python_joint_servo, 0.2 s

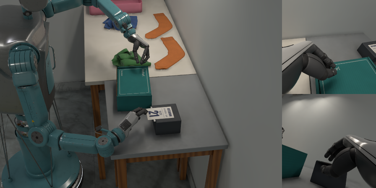R joints 14 18 23 87 116 -58 -67, 545 -314 77, 60 71 -38, 53 0 85, 24, tips 15 27 124, 21 66 125, 4 67 125. L joints 106 32 -104 94 81 -35 89, 587 8 147, -17 -69 -70, -97 -1 24, 4, tips 16 -35 124, 21 -51 126, 4 -58 125. Torso joints 236. Base. Camera 387 -1530 1119, 10 79 -60, 99 -13 0
right.servo_j([0.240, 0.319, 0.403, 1.514, 2.023, -1.009, -1.176])
right.gripper.move(0.024)
right.move_thumb(0.015, 0.027, 0.124)
right.move_index(0.021, 0.066, 0.125)
right.move_middle(0.004, 0.067, 0.125)
left.servo_j([1.852, 0.563, -1.809, 1.640, 1.410, -0.609, 1.549])
left.gripper.move(0.004)
left.move_thumb(0.016, -0.035, 0.124)
left.move_index(0.021, -0.051, 0.126)
left.move_middle(0.004, -0.058, 0.125)
torso.move(0.236)
base.move(0.000, 0.000, 0.000)

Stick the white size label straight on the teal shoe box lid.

right.servo_j([0.254, 0.321, 0.398, 1.497, 2.021, -1.010, -1.179])
right.move_thumb(0.016, 0.027, 0.124)
right.move_index(0.021, 0.065, 0.125)
right.move_middle(0.004, 0.066, 0.125)
left.servo_j([1.851, 0.562, -1.809, 1.639, 1.411, -0.609, 1.548])
left.gripper.move(0.000)
left.move_thumb(0.015, -0.040, 0.124)
left.move_index(0.021, -0.050, 0.126)
left.move_middle(0.004, -0.054, 0.125)
